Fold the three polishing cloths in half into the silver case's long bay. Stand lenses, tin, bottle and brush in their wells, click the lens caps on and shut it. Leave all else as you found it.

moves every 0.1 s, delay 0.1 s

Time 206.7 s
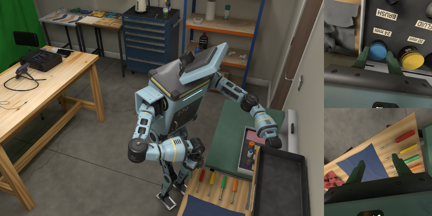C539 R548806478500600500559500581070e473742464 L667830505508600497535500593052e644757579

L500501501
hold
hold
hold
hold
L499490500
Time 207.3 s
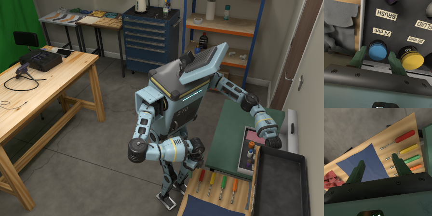C539 R548806478500600500559500581070e473742464 L667830505508600497535500593058e644757579

L499479501500500500503
L498471502
L497472505500500501505
L494471512
L492471520501500501506e518482523
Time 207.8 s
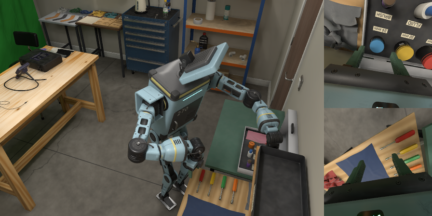C539 R548806478500600500559500581070e473742464 L666818506508600497536500593066e648752582

L491471525e519481527
L491472528501500501509e517484529
L491474529501500502500e515487530
L492474529501500502507
L492477530
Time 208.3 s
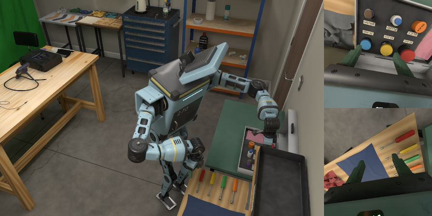C539 R548806478500600500559500581070e473742464 L661802522506600498536500593088e658742600

L493478530501500501507
L494480529
L494483528501500502505
L495486526
L496489522
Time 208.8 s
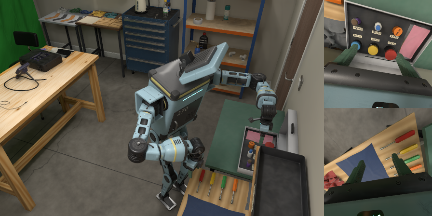C539 R548806479500600500559500581070e473742464 L657792537504600499536500593100e663738614

L497494513
L499498504
hold
hold
hold
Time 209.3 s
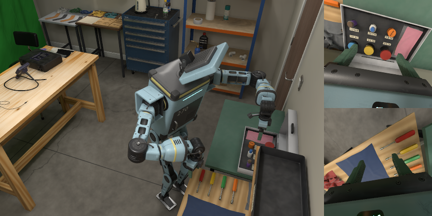C539 R548806478500600500559500581070e473742464 L657790540504600499536499593100e663738617

hold
L503491501499500497503
L506482503497500494505e501488507
L508476504496500491500e501485509
L509475504496500490504e500487508
L512474503496500489500e500488508
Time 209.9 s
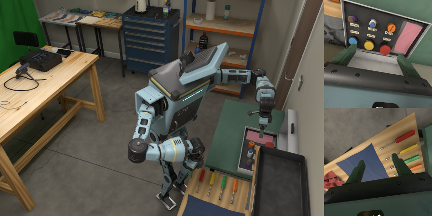C539 R548806479500600500559500581070e473742464 L659784541511599496536500593105e663734620

L515475502496500489500e500489509
L517478502496500488500e500491508
L519477501495500488500e499491508
L521481499495500488500e499493507
L524483497495500488500
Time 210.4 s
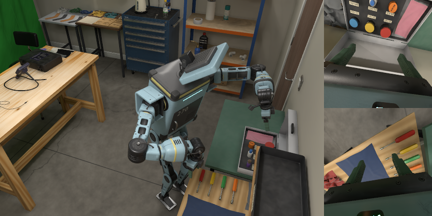C539 R548806478500600500559500581070e473742464 L667771543532594488536500593109e663728624

L526487495496500489500
L527488494496500489500
L526490494496500490500
L522493495497500492500
L513497497
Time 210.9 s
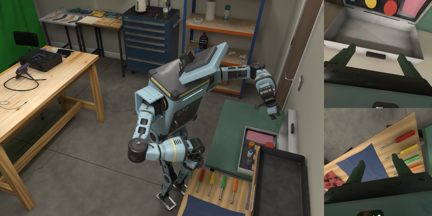C539 R548806478500600500559500581070e473742464 L682763540551584481536500593109e663727626

L505499499
hold
hold
L505502498500500501500
L512503496501499503500
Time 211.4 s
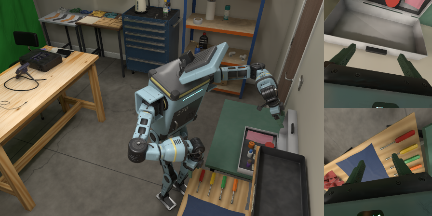C539 R548806478500600500559500581070e473742464 L684762539553582480536500593109e663727626

L517505494501499504500
L518506493501500505500
L518507494502500506500
L517507494502500505500
L515507494502500505500e499499490
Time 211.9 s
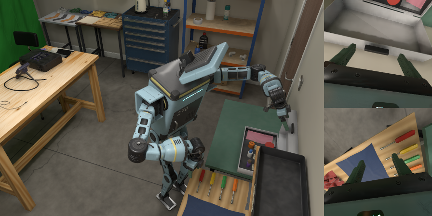C539 R548806478500600500559500581070e473742464 L693765536546587483535500594109e663728621

L513507494501500504500
L508504497501500502500
hold
hold
hold
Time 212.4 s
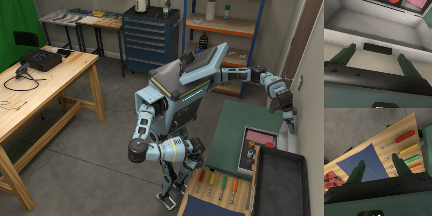C539 R548806478500600500559500581070e473742464 L698768534542590485535500594109e663728618

L502503499500500500496
L505505498500501501491
L506507497
L505507497500500500496
L504507498
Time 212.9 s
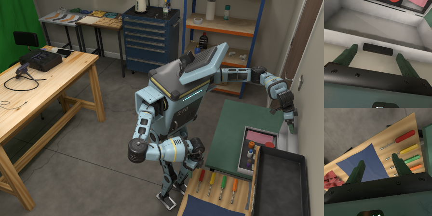C539 R548806478500600500559500581070e473742464 L699770534541590484536500593100e663729618

L504506499
L502504499
hold
hold
hold
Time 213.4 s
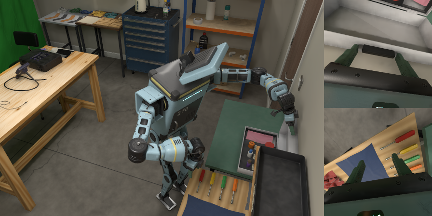C539 R548806478500600500559500581070e473742464 L701772533541590484536500593096e663730617

L500500501500500500494
hold
hold
L500500500500500500494
hold
L500500500500500500494
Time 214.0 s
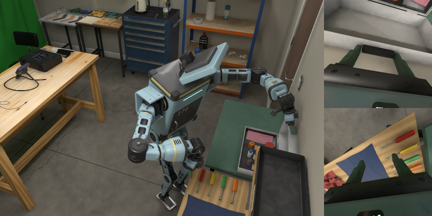C539 R548806478500600500559500581070e473742464 L701772533541590484536500593084e663730617

hold
L500500499500500500494
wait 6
L497500501
L494500502499500499500
L490499504499500499500
